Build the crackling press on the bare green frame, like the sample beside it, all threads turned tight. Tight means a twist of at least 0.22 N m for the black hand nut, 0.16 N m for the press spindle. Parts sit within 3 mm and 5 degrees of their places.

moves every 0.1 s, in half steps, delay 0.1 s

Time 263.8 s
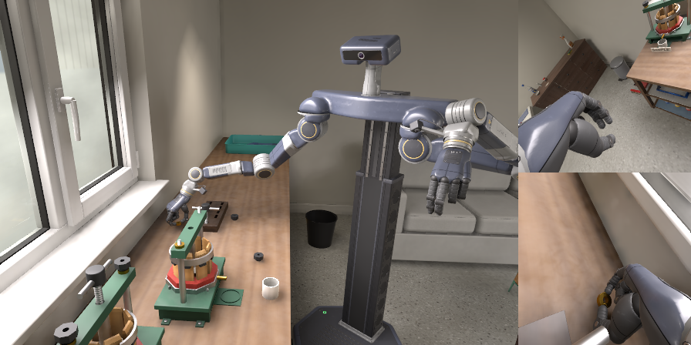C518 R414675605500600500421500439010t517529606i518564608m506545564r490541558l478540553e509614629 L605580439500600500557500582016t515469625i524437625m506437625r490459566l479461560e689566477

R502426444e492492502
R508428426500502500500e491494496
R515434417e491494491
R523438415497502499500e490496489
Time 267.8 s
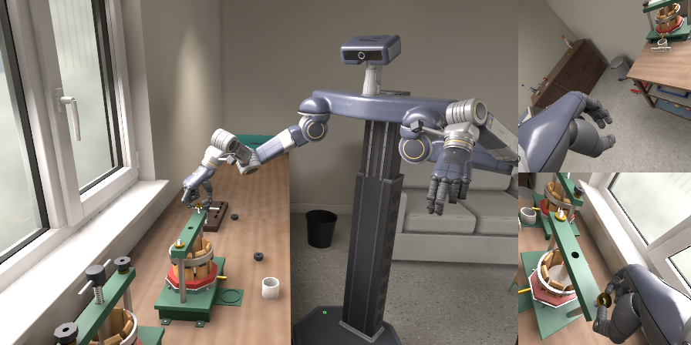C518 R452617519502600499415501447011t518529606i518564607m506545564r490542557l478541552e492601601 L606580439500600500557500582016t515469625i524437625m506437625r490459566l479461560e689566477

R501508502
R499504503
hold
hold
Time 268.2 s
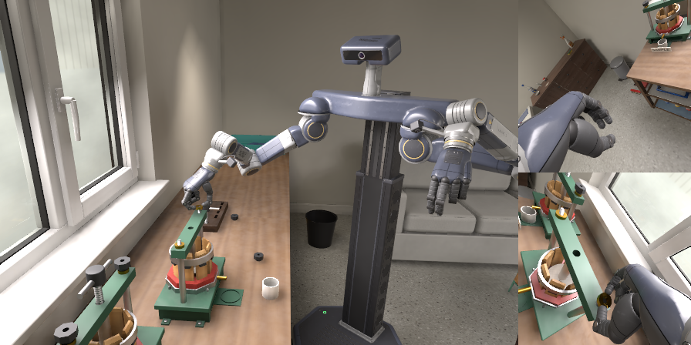C518 R452618519502600499415501447011t518528606i518564607m506545564r490542557l478541552e492602601 L606580439500600500557500582016t515469625i524437625m506437625r490459566l479461560e689566477

R501508502
R501518502
R501518502
R499512503i500497499
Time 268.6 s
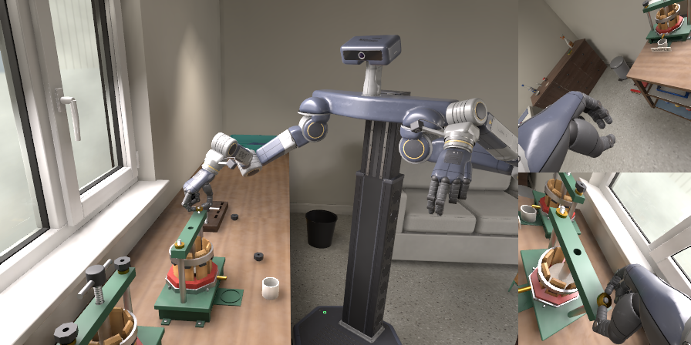C518 R452620519502600499415501447011t518528606i518564607m506545564r490542557l478541552e493603601 L606580439500600500557500582016t515469625i524437625m506437625r490459566l479461560e689566477

Rt500501500i500499500
R501500502t500499500i500501500
Rt500497500i500502500
Rt500496500i500503500
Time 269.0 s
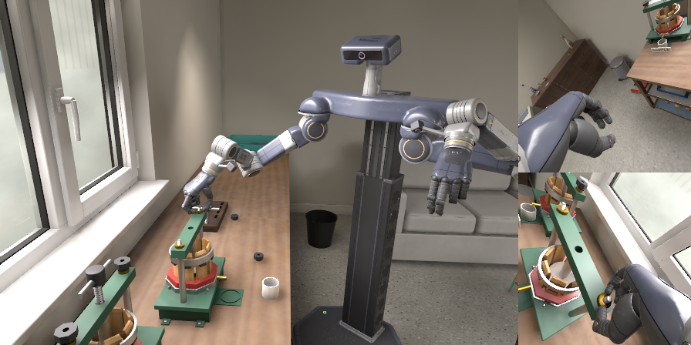C518 R452622519502600499415501447012t518528607i518565607m506545564r490542557l478541552e494604602 L606580439500600500557500582016t515469625i524437625m506437625r490459566l479461560e689566477

Rt499495500i499504500
Rt499495500i499507500m500499504r500499504l500500502
Rt499496500i499507500m500500506l500500503
Rt499499500i499506501m500500506l500499504
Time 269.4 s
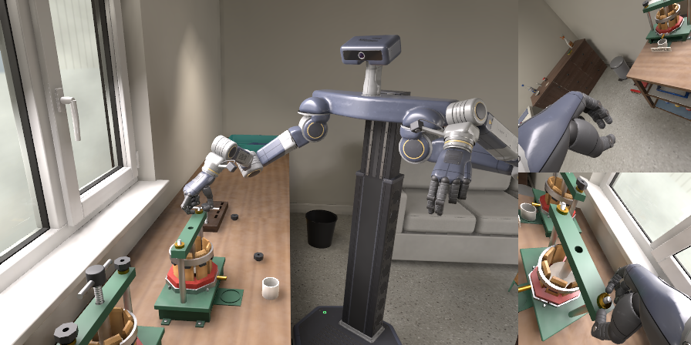C518 R452622519502600499415501447020t517522607i517570607m506544566r490542559l478541553e494604602 L606580439500600500557500582016t515469625i524437625m506437625r490459566l479461560e689566477

Rm500500506r500498504l501498505
R501498502t500501500l501498503
R499484503t500501500r500499503l501499503e491486500
R499470503m500500501r500500502
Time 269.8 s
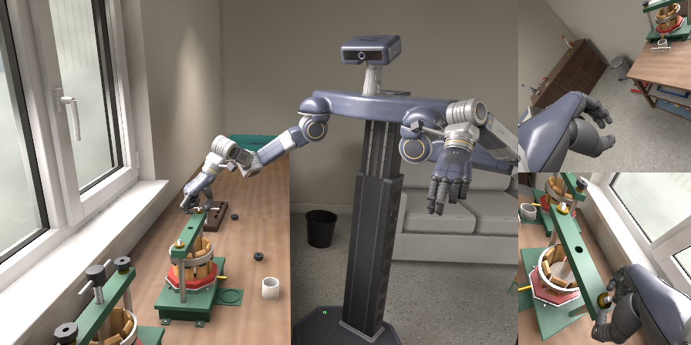C518 R452622519502600499415501447022t516521607i516573607m506544573r491540563l479539558e494604602 L606580439500600500557500582016t515469625i524437625m506437625r490459566l479461560e689566477

R502464504i500498500
R504468503r500501502
R501482502i500498500
hold
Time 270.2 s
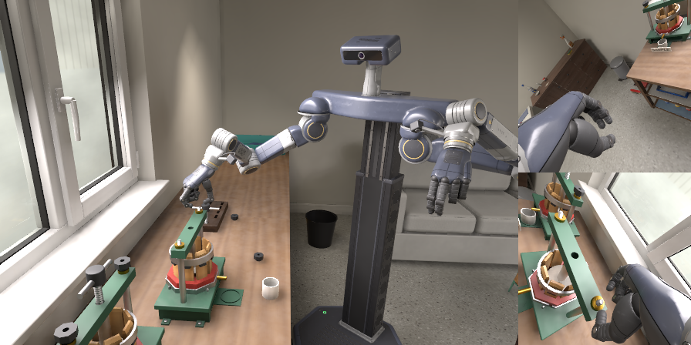C518 R452615519502600499415501447021t517522607i517573608m506544574r491540566l479539559e491600601 L606580439500600500557500582016t515469625i524437625m506437625r490459566l479461560e689566477

Ri500499500
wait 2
Rt501498504i500504506m500500505
Rt501489513i501514515m499502521
Rt501477517i504526516m498522542
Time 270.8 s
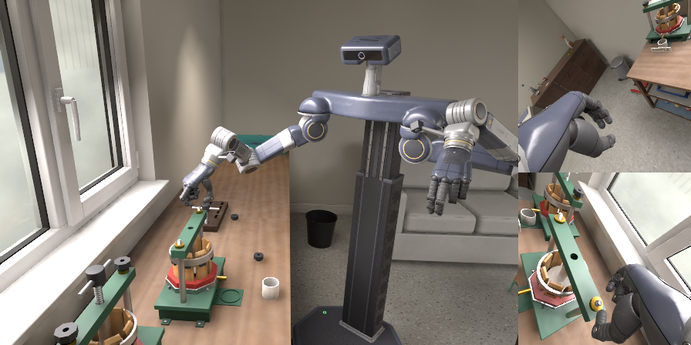C518 R452615519502600499415501447021t517522607i516573610m506544575r491541566l479539559e491600601 L606580439500600500557500582016t515469625i524437625m506437625r490459566l479461560e689566477

Rt500471512i506527509m500555544
Rt500477503i505515502m501553527
Rt498488499i504505500m502535509
Ri502503500m501517500
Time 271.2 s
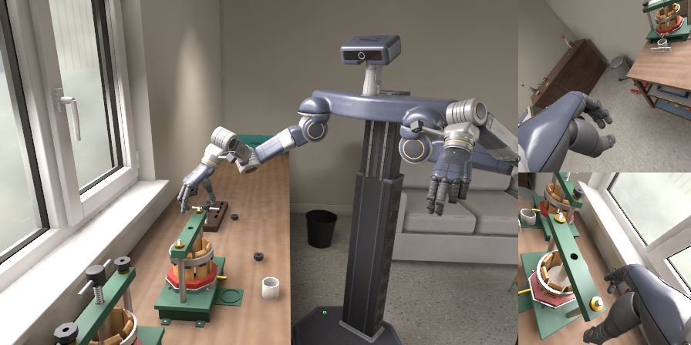C518 R452615519502600499415501447094t518491624i522603625m506595626r491541566l479539559e491600601 L606580439500600500557500582016t515469625i524437625m506437625r490459566l479461560e689566477

Ri501502499
hold
R501494502t499503501i500493501m500497499
R501476502t499511501i500484501m500488499
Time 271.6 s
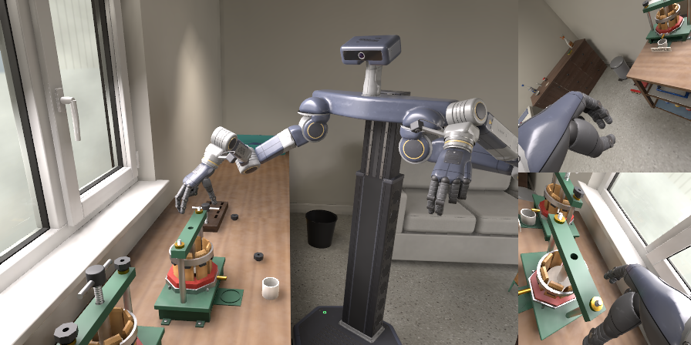C518 R452615519502600499415501447096t516488623i524605624m506606626r491541566l479539559e491600601 L606580439500600500557500582016t515469625i524437625m506437625r490459566l479461560e689566477

R504456503i500485501
R514448501t500512500i500488500m500488500
R528454501500498500500t500511500i500488500m500487501
R547484503t500512500i500495500m500487501e498496501
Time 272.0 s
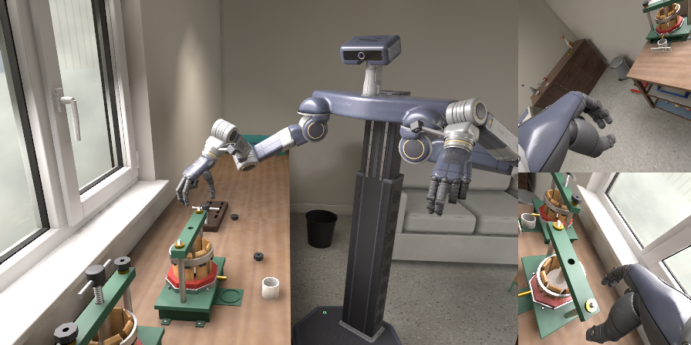C518 R454606519502600499415501447072t515502624i524587625m506591625r491541566l479539559e489595599 L606580439500600500557500582016t515469625i524437625m506437625r490459566l479461560e689566477

R565516507t500506500i500495500m500495500
R572544512501498502500t500504500m500495500
R574560515t500504500
R571568519500498500500t500504500
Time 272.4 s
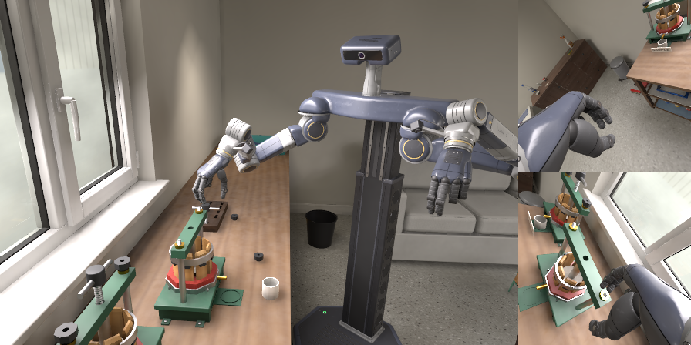C518 R468611520501600499416500446055t515511624i524580625m506581626r491541566l479539559e493603602 L606580439500600500557500582016t515469625i524437625m506437625r490459566l479461560e689566477

R568572521t500504500i500497500r500500499e539554531
R563576525502498499500t500501500i500499500r499500500
R558578528502496499500
R554580530i500501500
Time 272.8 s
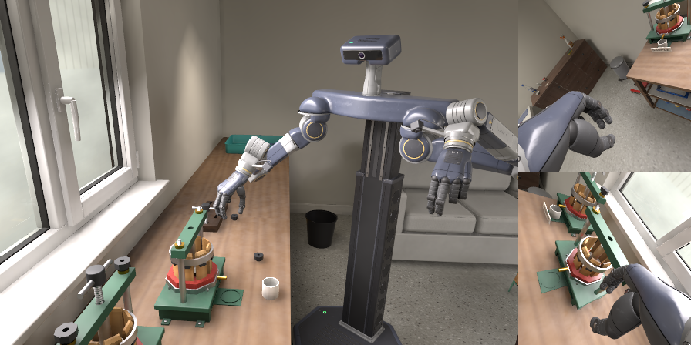C518 R481625524501600500416500445049t515514624i524578625m506579626r490541566l479539559e500613607 L606580439500600500557500582016t515469625i524437625m506437625r490459566l479461560e689565477

R551582532500498500500e570552547
R546582537501498502500e575546553
R543582538501498502500e582538556
R541582539e576524559
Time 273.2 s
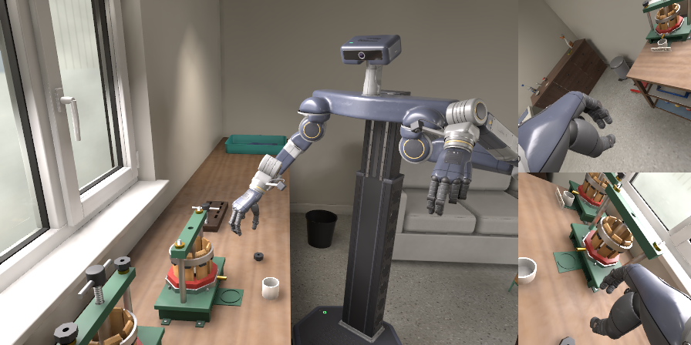C518 R494646531500600500418500443050t515514624i524579625m506579626r490540566l479539559e522627621 L606580439500600500557500582016t515469625i524437625m506437625r490459566l479461560e689565477

R537580539500498500500e556504563
R528572540
R521562536e501474554
R516548530e477466542
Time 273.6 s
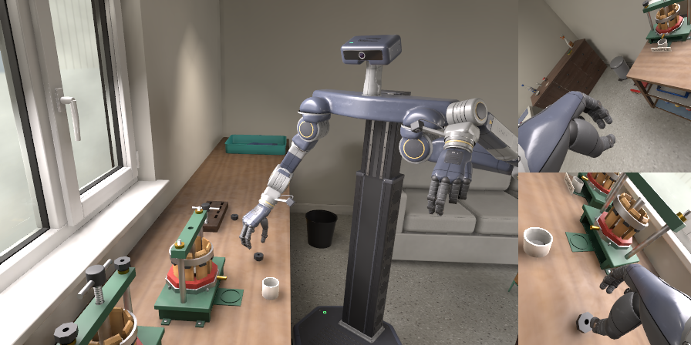C518 R501663539499600500418499443050t515514624i524579625m506579626r490540566l479539559e529625634 L606580439500600500557500582016t515469625i524437625m506437625r490459566l479461560e689565477

R509534522e470468529
R505516513
R503504505
R501500502500498500500
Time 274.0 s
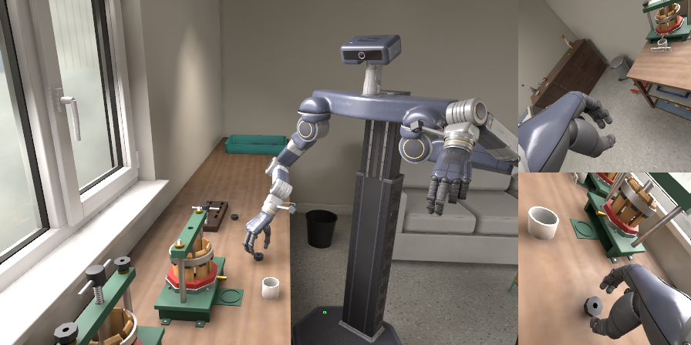C518 R503669543500600500418500442050t515514624i524579625m506579626r490540566l479539559e526621638 L606580439500600500557500582016t515469625i524437625m506437625r490459566l479461560e689565477

hold
hold
R499516503500506500500
R499532503500510500500e497504490
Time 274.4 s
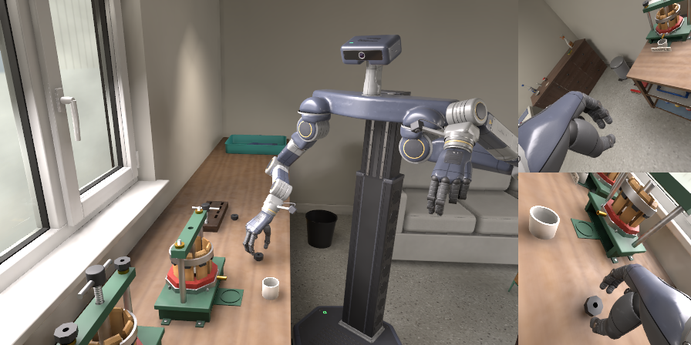C518 R503669543500600500419500442050t515514624i524579625m506579626r490540566l479539559e525620638 L606580439500600500557500582016t515469625i524437625m506437625r490459566l479461560e689565477

R500534500500508500500e482496491
R500528500e486494494
R499516503e496498500
hold
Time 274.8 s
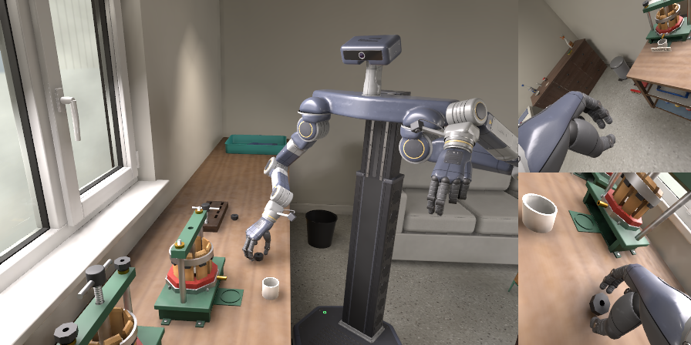C518 R502676543500600500416500446050t515514624i524579625m506579626r490540566l479539559e524620637 L606580439500600500557500582016t515469625i524437625m506437625r490459566l479461560e689565477

hold
Rt500504500i500496500m500495500
Rt500505500i500495500
Rt500505500i500495500m500494500
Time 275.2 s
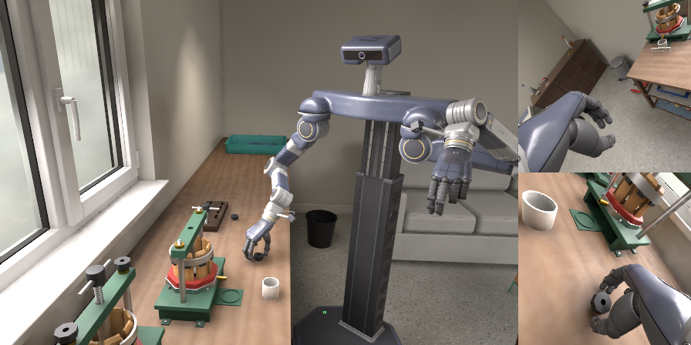C518 R502676543500600500416500446046t515516624i524577625m506577626r490540566l479539559e524620637 L606580439500600500557500582016t515469625i524437625m506437625r490459566l479461560e689566477

Rt500505500i500495500m500494500
Rt500504500i500495500m500494500
Rt500504500i500495500m500494500
Rt500504500i500495500m500494500
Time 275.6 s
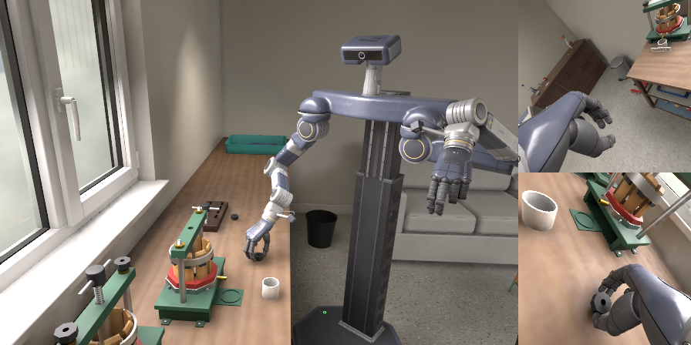C518 R502676543500600500416500446033t515521625i524570626m506569626r490540566l479539559e524620637 L606580439500600500557500582016t515469625i524437625m506437625r490459566l479461560e689566477

Rt500500499i500494500m500500499
Rt500505499i500498500m500497499
Rt501515497i499496498m500494497r500500498l500500498
Rt502523495i499492498m500490497r500500497
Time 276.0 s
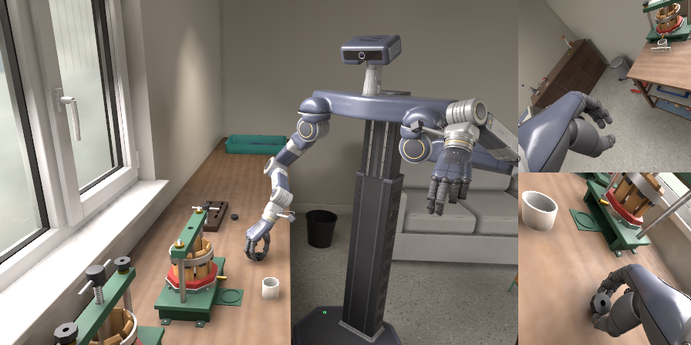C518 R502676543500600500416500446032t515521624i524568626m506567625r490540566l479539559e524620637 L606580439500600500557500582016t515469625i524437625m506437625r490459566l479461560e689566477

Rt502523494i499490497m500489496l501500497
R501498502i499489497r500500497
R501488502m499488496r500500497l501501497
R501476502
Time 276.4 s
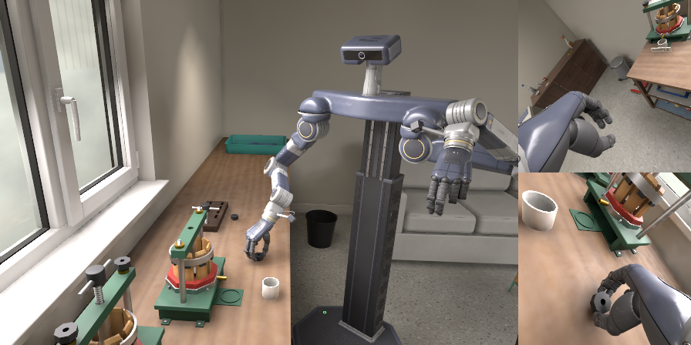C518 R502675543500600500416500446029t515523624i524568625m506567625r490540562l479539556e523620637 L606580439500600500557500582016t515469625i524437625m506437625r490459566l479461560e689566477

R501470502r500500497l500500498
R501470502i498489497m500490496l500500498
R501480502r500501497l500500498
hold
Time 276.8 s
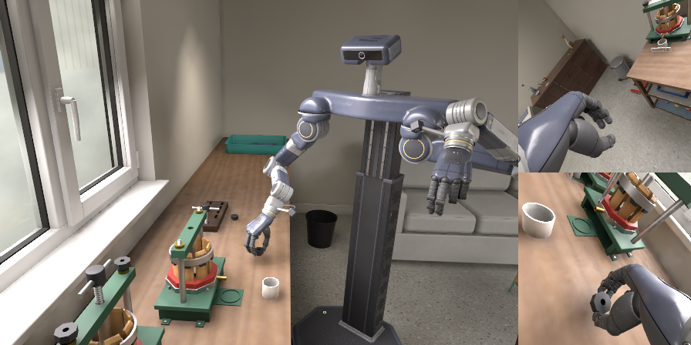C518 R503670543500600500416500446028t515523624i524568625m506566625r490540559l479540553e523620637 L606580439500600500557500582016t515469625i524437625m506437625r490459566l479461560e689566477

Rt503522494r500501498l500501498
hold
R498496501
R494480492500492500500r500501499l500501499
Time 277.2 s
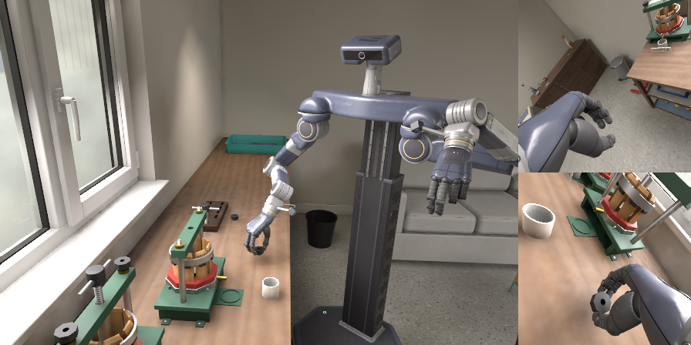C518 R503670543500600500416500446029t515523624i524568625m506566625r490541557l478541551e523620637 L606580439500600500557500582016t515469625i524437625m506437625r490459566l479461560e689566477

R485462481500482500500
R478446471500472500500
R472434468500468500500
R468428465497466499500e435452484
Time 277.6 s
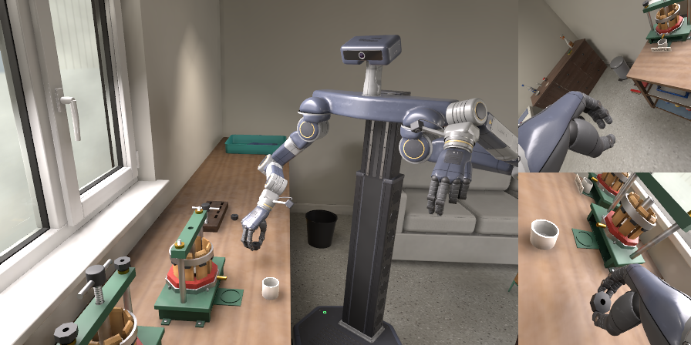C518 R497659537500600501427500431029t515523624i524568625m506566625r490542556l478542550e514615634 L606580439500600500557500582016t515469625i524437625m506437625r490459566l479461560e689566477

R466426466497464499500
R464428467500464500500
R463430468500464500500
R462428470497466499500
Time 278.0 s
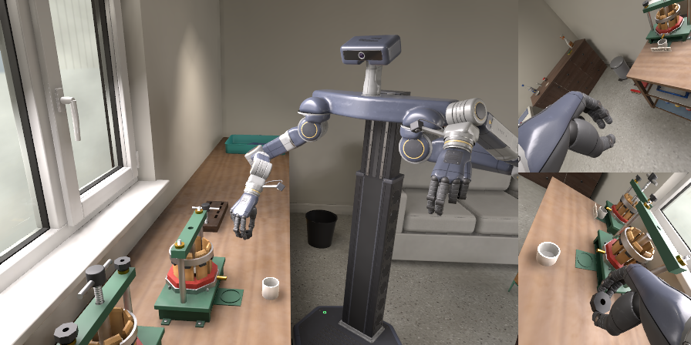C518 R489643529500600501449500414028t515523624i524568625m506566625r490542556l478542550e499601630 L606580439500600500557500582016t515469625i524437625m506437625r490459566l479461560e689566477

R460428471497466499500
R456430473500464500500
R456432476500464500500
R452434478500466500500
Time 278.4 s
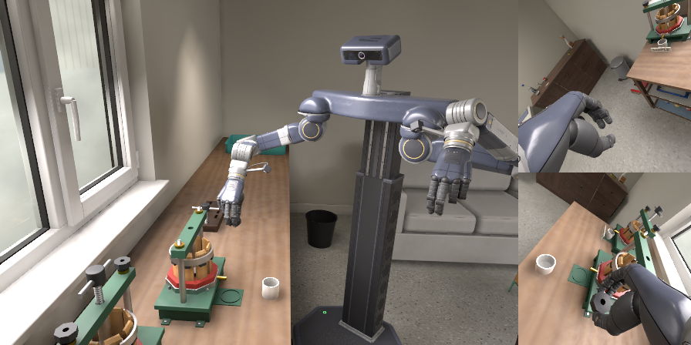C518 R480629523500600500471500404028t515523624i524568625m506566625r490542556l478542550e493592626 L606580439500600500557500582016t515469625i524437625m506437625r490459566l479461560e689566477

R449434480500466500500
R448434482497464499500
R444436484497464499500e479462457
R438442490500464500500
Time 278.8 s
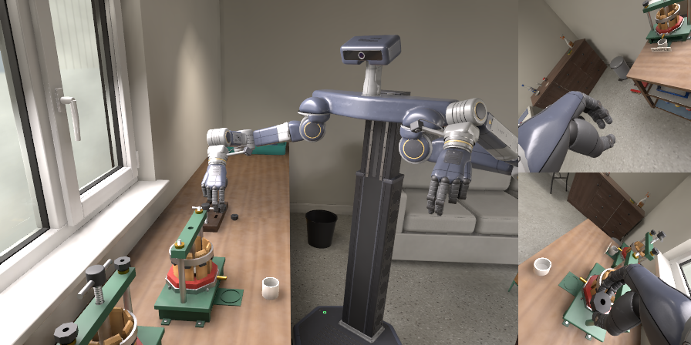C518 R469614519501600500498500400028t515523624i524568625m506566625r490542556l478542550e487583619 L606580439500600500557500582016t515469625i524437625m506437625r490459566l479461560e689566477

R436448495501466502500
R443460503498470501500
R452476507498476501500
R472502508500486500500
